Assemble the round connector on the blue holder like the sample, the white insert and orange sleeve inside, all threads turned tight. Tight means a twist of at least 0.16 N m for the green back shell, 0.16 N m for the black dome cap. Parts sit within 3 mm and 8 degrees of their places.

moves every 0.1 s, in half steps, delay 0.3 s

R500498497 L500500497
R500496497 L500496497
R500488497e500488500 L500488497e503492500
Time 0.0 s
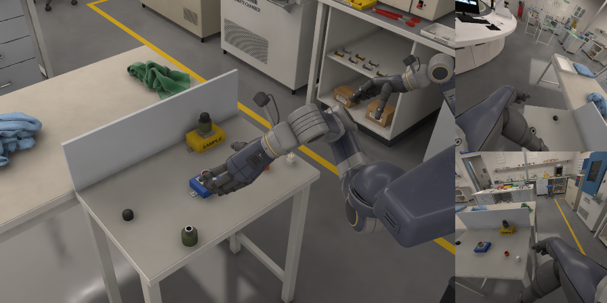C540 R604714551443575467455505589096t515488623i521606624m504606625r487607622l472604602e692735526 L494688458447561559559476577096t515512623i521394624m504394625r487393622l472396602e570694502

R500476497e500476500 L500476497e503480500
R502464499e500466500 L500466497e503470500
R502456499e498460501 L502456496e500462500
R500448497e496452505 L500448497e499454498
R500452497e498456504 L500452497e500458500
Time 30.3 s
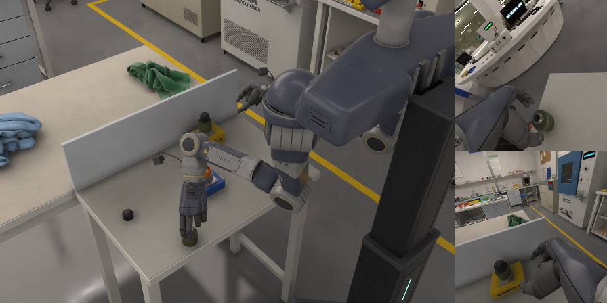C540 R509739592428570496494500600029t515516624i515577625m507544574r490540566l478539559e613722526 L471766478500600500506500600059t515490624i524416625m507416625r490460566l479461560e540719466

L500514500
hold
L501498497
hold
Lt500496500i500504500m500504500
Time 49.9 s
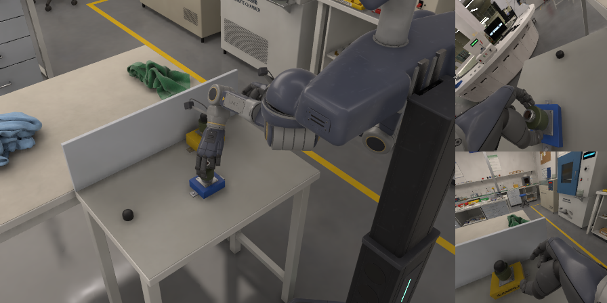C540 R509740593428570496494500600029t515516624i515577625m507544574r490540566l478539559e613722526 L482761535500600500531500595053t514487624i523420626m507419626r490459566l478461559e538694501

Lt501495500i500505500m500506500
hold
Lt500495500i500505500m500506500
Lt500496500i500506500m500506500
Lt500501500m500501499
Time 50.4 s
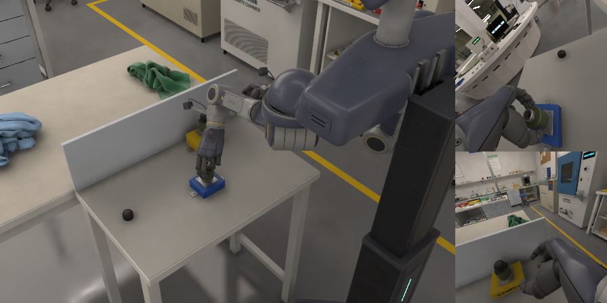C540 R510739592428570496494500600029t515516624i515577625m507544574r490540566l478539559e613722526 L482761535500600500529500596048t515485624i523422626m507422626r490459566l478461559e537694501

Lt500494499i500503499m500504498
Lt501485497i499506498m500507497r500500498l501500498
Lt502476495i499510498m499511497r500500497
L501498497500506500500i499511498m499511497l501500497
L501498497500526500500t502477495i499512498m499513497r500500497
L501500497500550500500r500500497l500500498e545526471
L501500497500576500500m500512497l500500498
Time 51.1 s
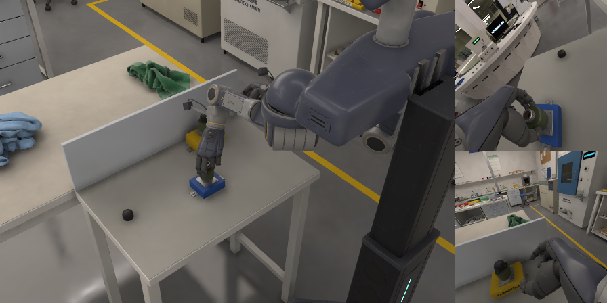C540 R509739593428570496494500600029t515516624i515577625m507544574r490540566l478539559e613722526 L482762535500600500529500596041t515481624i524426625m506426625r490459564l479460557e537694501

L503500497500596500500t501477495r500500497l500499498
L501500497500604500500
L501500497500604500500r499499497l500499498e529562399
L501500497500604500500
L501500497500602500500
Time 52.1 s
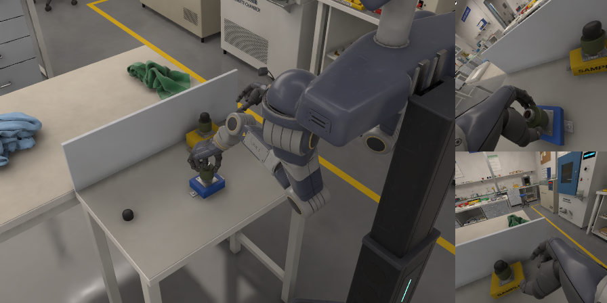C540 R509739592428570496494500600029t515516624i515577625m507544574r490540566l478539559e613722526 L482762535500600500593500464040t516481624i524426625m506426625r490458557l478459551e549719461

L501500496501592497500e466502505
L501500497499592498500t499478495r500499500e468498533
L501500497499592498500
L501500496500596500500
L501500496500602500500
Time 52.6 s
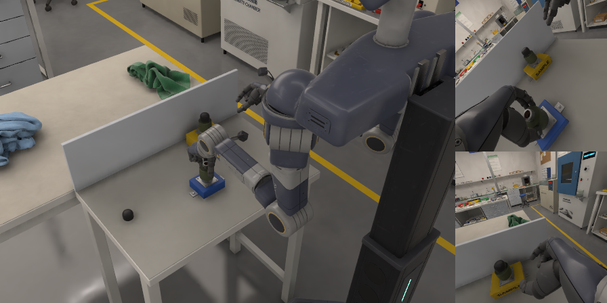C540 R509739592428570496494500600029t515516624i515577625m507544574r490540566l478539559e613722526 L482762535500600500529500404040t516481624i524426626m506426626r490458556l478458551e537723450

L499500498500604500500
L499500498500604500500
L499500498500604500500
L499500498500604500500
L499500498501602502500
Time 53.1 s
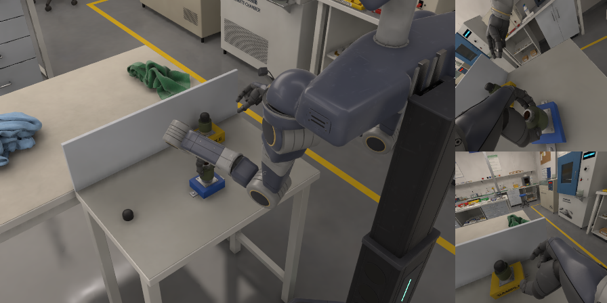C540 R509739592428570496494500600029t515516624i515577625m507544574r490540566l478539559e613722526 L482762535500600500439500421040t514481624i524427625m506426625r490457556l478458551e525718469

L501500497501602502500
L501498497500590500500
L499498498500568500500t502477495
L501498497500542500500
hold
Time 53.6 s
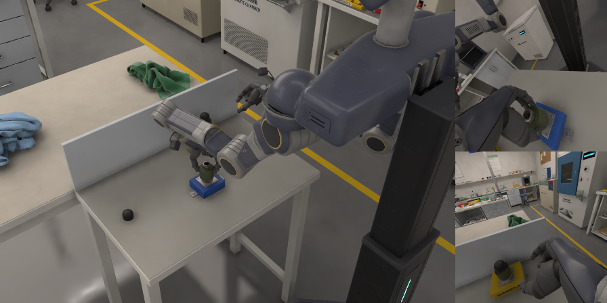C540 R509739592428570496494500600029t515516624i515577625m507544574r490540566l478539559e613722526 L482762535500600500400500506040t514481624i524427625m506426625r490457556l478458551e507706484

hold
L501500497501500502500
hold
Lt502484497i499508498m500508498
Lt500495500i500502500m500502500
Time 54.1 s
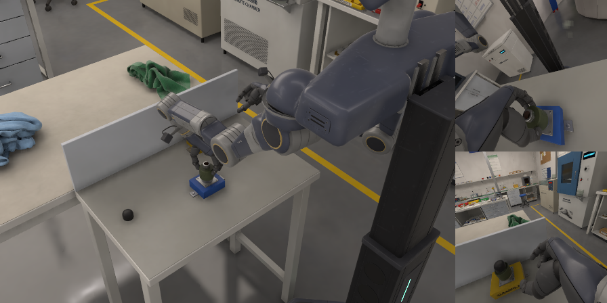C540 R509739592428570496494500600029t515516624i515577625m507544574r490540566l478539559e613722526 L482762535500600500405500531040t514481624i524427625m506426626r490457556l478458551e502700488

L501498497500498500500t500501500i500499500m500499500
Lt500502500i500498500m500498500
L501500497500492500500t500503500i500497500m500497500
L501500497500474500500t500504500i500496500m500496500
L501498497500452500500i500495500m500496500r500502503l500501501
L501498497502426499500i500497500r500502506l501502505e536538474
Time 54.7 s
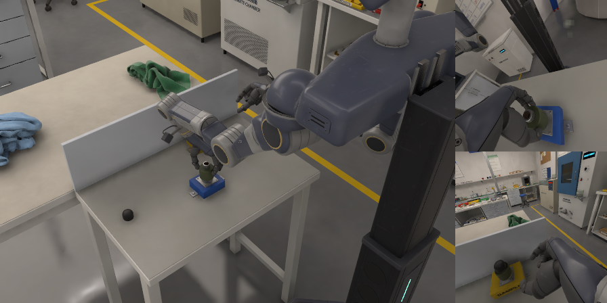C540 R509739592428570496494500600029t515516624i515577625m507544574r490540566l478539559e613722526 L482762535500600500405500531044t514483625i524425626m506424626r490457556l478458551e503700488

L503498497502406499500t501500500r500501505l500502504
L503500497500398500500r500500503l501501506
L502500499500398500500r500500502
L502498499500398500500r500500502l501501504
L501498497500398500500r500500502l500500502
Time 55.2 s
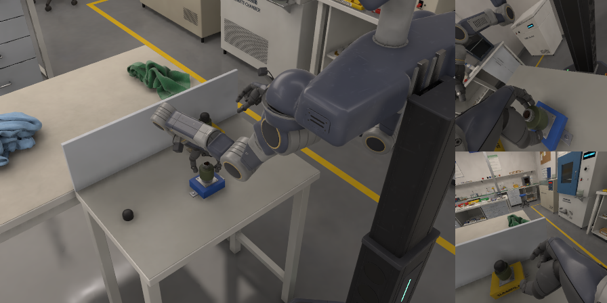C540 R509739592428570496494500600029t515516624i515577625m507544574r490540566l478539559e613722526 L482762535500600500403500476052t514487625i524420626m506420626r490459561l478460555e511709481

L501500497500398500500r500500502
L501498497500398500500r500500502
L502498499500404500500
L503498501500408500500r500500501e530510436
L503500501502410499500e528504456
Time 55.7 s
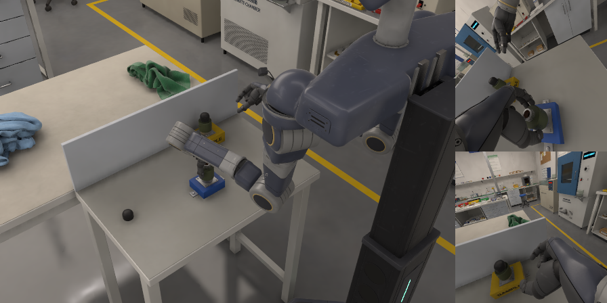C540 R509739592428570496494500600029t515516624i515577625m507544574r490540566l478539559e613722526 L482762535500600500457500410052t515487625i524420626m506420626r490459564l479461559e529721464

L501498502502410499500e529500478
L501498502500408500500e538496507
L502500499500406500500e546490534
L506502498500402500500
L506502498499398498500
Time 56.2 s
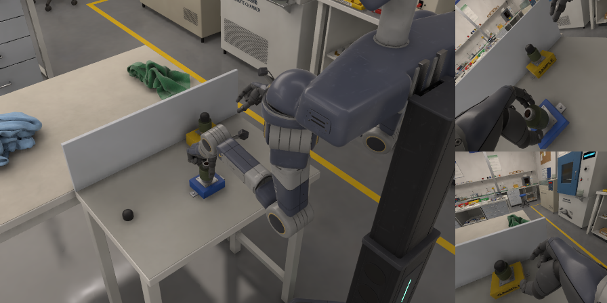C540 R509739592428570496494500600029t515516624i515577625m507544574r490540566l478539559e613722526 L482762534500600500552500414052t515487625i524420626m506420626r490459565l479461559e538723449

L504500501499396498500
L504500501497396499500
L504498499498396501500e523434621
L502498499498396501500
L502498499499396498500
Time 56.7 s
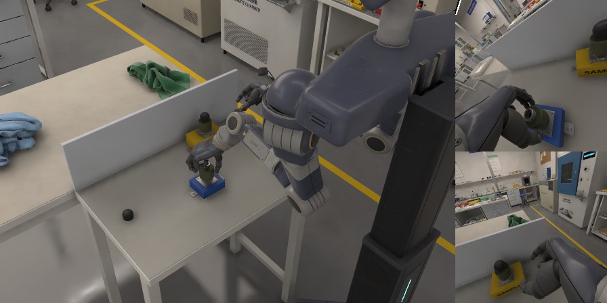C540 R509739592428570496494500600029t515516624i515577625m507544574r490540566l478539559e613722526 L482762535500600501600500491052t515487625i524420626m506420626r490459565l479461559e551718465

L499496498499396498500
L499496498500408500500
L499496498500428500500
L499496498500452500500
L499496498500478500500
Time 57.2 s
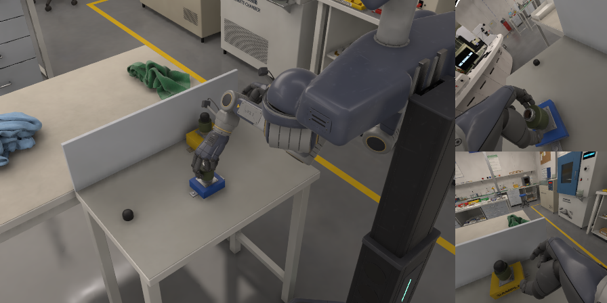C540 R510739593428570496494500600029t515516624i515577625m507544574r490540566l478539559e613722526 L482762535500600500570500572052t515487625i524420626m506420626r490459565l479461559e547700494

hold
hold
hold
Lt500495500i500505500m500506500
hold
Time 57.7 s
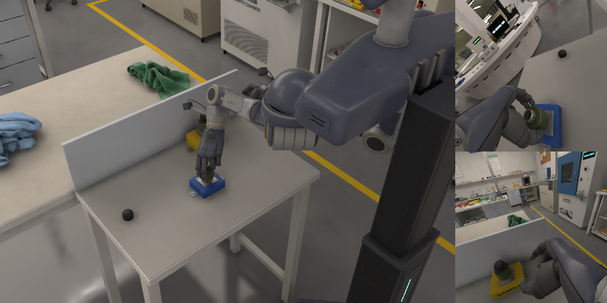C540 R509739592428570496494500600029t515516624i515577625m507544574r490540566l478539559e613722526 L482762535500600500528500596052t515487625i524420626m506420626r490459565l479461559e537693502

Lt500495500i500505500m500506500
Lt500501500i500506500m500506500
Lt500501500i500506500m501501500
Lt500493499i499503499m500504498
Lt502477495i499508498m500509496r500500498l500500498
Lt503464489i498515496m499516494r500500497
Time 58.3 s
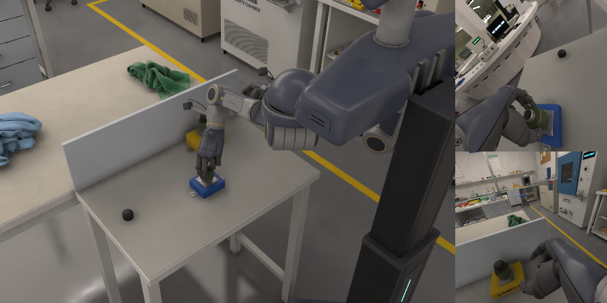C540 R509739593428570496494500600029t515516624i515577625m507544574r490540566l478539559e613722526 L482762535500600500528500596043t515484625i524425626m506425626r490459565l479461559e537693502

L501498497500510500500t504461487i498518495m500518493l501500497e511500501
L501498496500530500500t504462487i498520495m500520493r500500497e532512488
L501500496500556500500r500500497l501499498
L501500496500580500500t503469491i498517496m499516495l501499498
L501500496502594499500t502473493i498514497m499514496r500500497l500500498
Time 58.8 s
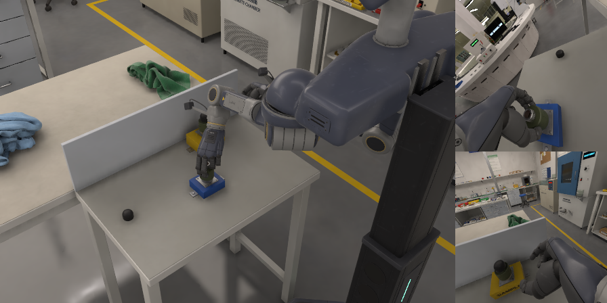C540 R509740593428570496494500600029t515516624i515577625m507544574r490540566l478539559e613722526 L482762535500600500534500594039t515481624i524426625m506427625r490459563l479461557e539693501

L499500496500600500500t502471492i498515497m499515496l500500498
L499500498500600500500t501467490i498517496m500516495r499499497l500500498e528558403
L501500497500600500500t502463488i498519495m500518494l500499498
L501500497500600500500t501467490i498517496m500516495l500499498
L499500498500600500500t501471491i498516496m500514495r500499498
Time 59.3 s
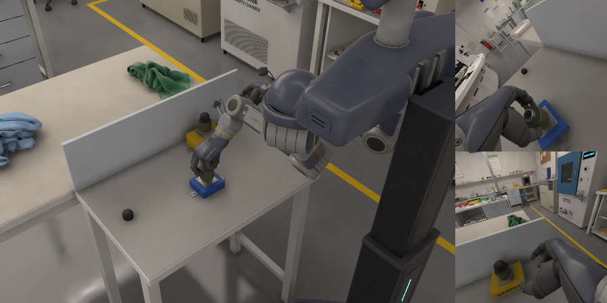C540 R510739592428570496494500600029t515516624i515577625m507544574r490540566l478539559e613722526 L482762535500600500592500539039t516481624i524427625m505427625r491459559l479460554e553707484

L499500498500600500500t501467490i498517496m500516495l500499499
L501500497500600500500t502464488i498519495m500518494r500499499
L499500498500600500500t502462487i498520495m500519493r500499500e446518448
L499500498502596499500e452510473
L501500497501592497500e461504502
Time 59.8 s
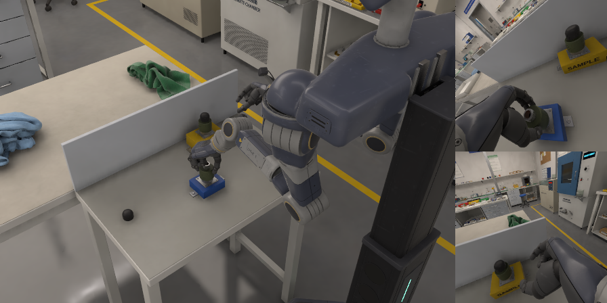C540 R509739592428570496494500600029t515516624i515577625m507544574r490540566l478539559e613722526 L482762535500600500585500447039t516481624i524426625m506427625r490458556l478458551e548721457

L501500497499590498500e468498531
L501500497499592498500
L501500497500596500500
L501500497500600500500
L501500497500600500500
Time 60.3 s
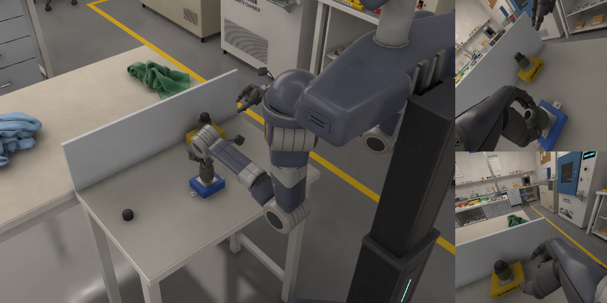C540 R509739592428570496494500600029t515516624i515577625m507544574r490540566l478539559e613722526 L482762535500600500512500401039t516481624i524427625m506427625r490457556l478458551e535723452

L501500497500600500500
L501500497500602500500
L501500497500600500500
L501500497500590500500
L501500497500580500500
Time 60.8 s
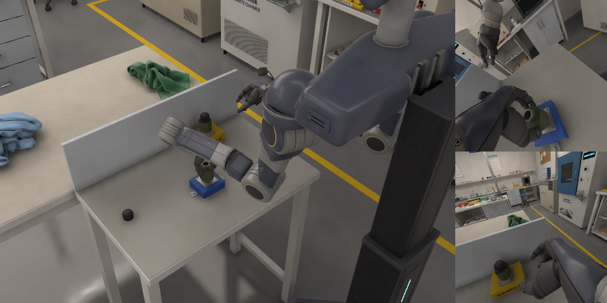C540 R509739592428570496494500600029t515516624i515577625m507544574r490540566l478539559e613722526 L482762535500600501426500432039t515481624i524427625m506427625r490457556l478458551e522716473

L501500496500568500500t502465489i498518495m500517494
L501500496500556500500t500471492i498515497m500514496r500499499
L501500496500544500500t500467490i498517496m500516495
L501500496501536502500t500464488i498519495m500517494
L501500496501530502500t500462486i499521494m501518493
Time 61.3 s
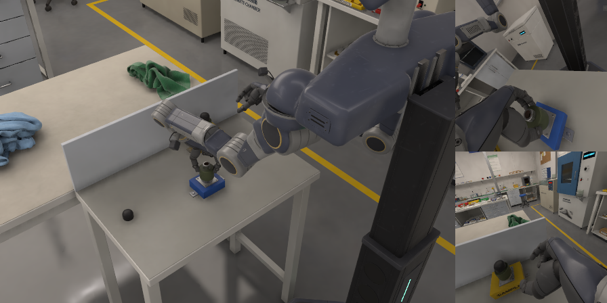C540 R509739593428570496494500600029t515516624i515577625m507544574r490540566l478539559e613722526 L482762535500600500400500503039t516481624i524427625m506428625r490457556l478458551e507705484

L501500496500524500500t499462487m501518493
L501500496500514500500
Lt497463487
hold
hold
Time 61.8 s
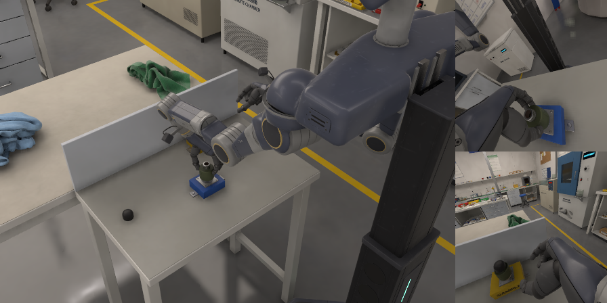C540 R510739593428570496494500600029t515516624i515577625m507544574r490540566l478539559e613722526 L482762535501600500405500531038t519480624i523426626m505428625r490457555l478458551e503700488

L499498490t497480496i499511498m500509498
L498498488t501500500i500500501m500501500
L498498488498500501500t500501500i500498500m500499500
Lt501502500i500497500m501498500
L500500494501496502500t501503499i500496499m501497499
L501500497503492501500t500507499i500493499m501494499r500501502l500501501
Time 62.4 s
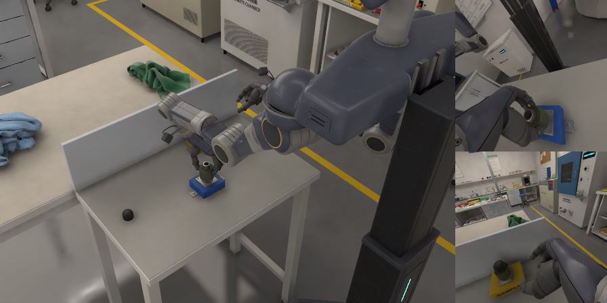C540 R510740593428570496494500600029t515516624i515577625m507544574r490540566l478539559e613722526 L482762535500600500405500531042t518482625i523425626m505427626r490457555l478458551e503700488

L501498502502476499500t498510500i500491500m501489499r500504504l501502505
L501496502500454500500t497507500i500494500r500501505l500501503e517518488
L502496499500426500500m500495500r500501503l501502504
L503496497500406500500t498500500r500499505l501502503
L503496497500398500500m500501500
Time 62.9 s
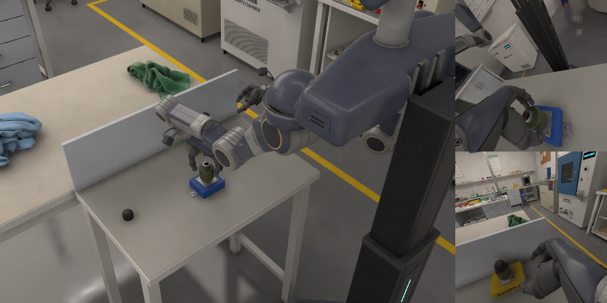C540 R509739592428570496494500600029t515516624i515577625m507544574r490540566l478539559e613722526 L481762534500600500402500518060t518491624i523416625m506416625r490459558l478460554e504702487

L503496497500396500500l500500502
L501496497500396500500r500500502
L499496498500396500500l500500501e572536442
L499496498500396500500l500500502
L501494497500398500500r500501501
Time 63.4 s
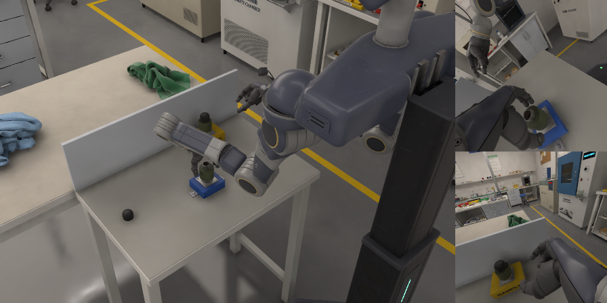C540 R509739592428570496494500600029t515516624i515577625m507544574r490540566l478539559e613722526 L482761534500600500426500433063t515492624i523415625m506414625r490458564l479461558e518714476

L501494497500402500500
L502496499500408500500
L503496501503412501500
L503496501503414501500e513502467
L502496499502420499500
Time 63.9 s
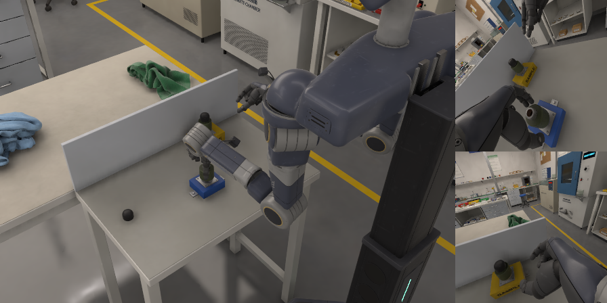C540 R509739592428570496494500600029t515516624i515577625m507544574r490540566l478539559e613722526 L481760534500600499513499401063t515492624i523415625m506414625r490460566l478461560e534723456

L502496499502432499500
L497492499500448500500
L492474494500474500500
L478462484500488500500
L447470466499484498500
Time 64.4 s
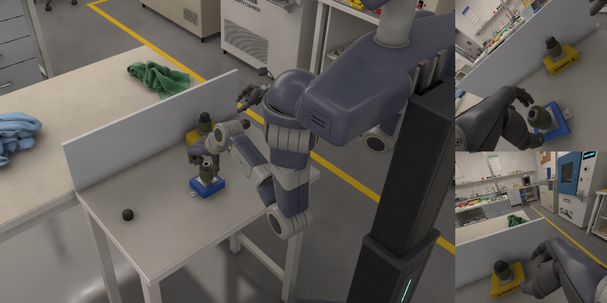C540 R509739592428570496494500600029t515516624i515577625m507544574r490540566l478539559e613722526 L481759534500600501572501430063t515492624i523415625m506414625r490460566l478461560e537723447

L423484455499476498500
L415498449500468500500
L415506451500464500500
L415510451500462500500
L415510451501462502500e493488550
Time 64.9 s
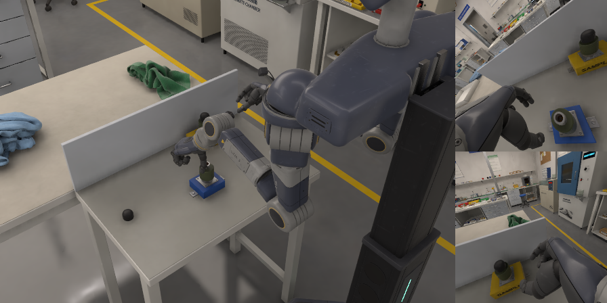C540 R509739592428570496494500600029t515516624i515577625m507544574r490540566l478539559e613722526 L468752527500600500587500451063t515492624i523415625m506414625r490460566l478461560e537723453

L417510449499462503500
L417510451498462501500
L415512451500462500500
L415516451501464502500
L420524452501464502500
